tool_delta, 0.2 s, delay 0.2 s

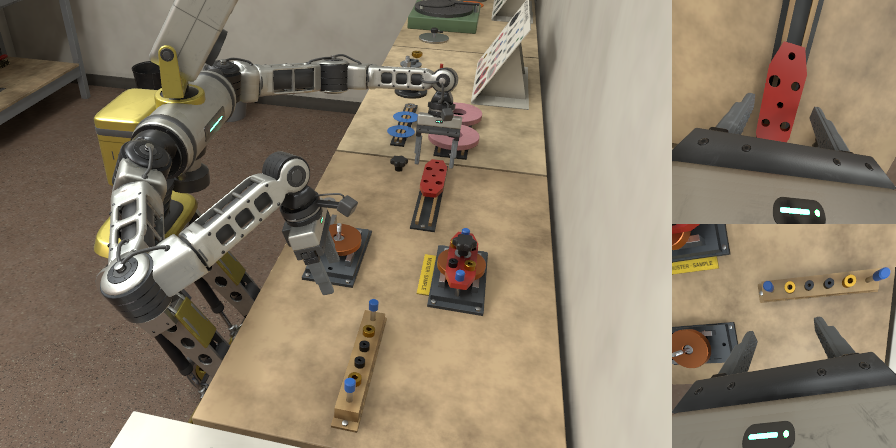R -5 686 870, 34 94 -4, -11 0 -99, 80. L 264 768 1440, -7 95 -29, -98 -1 22, 78. Base. Camera 1639, 1 56 83, 100 -1 0

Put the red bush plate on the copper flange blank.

R500500500 L490498515500499503500 B500500500
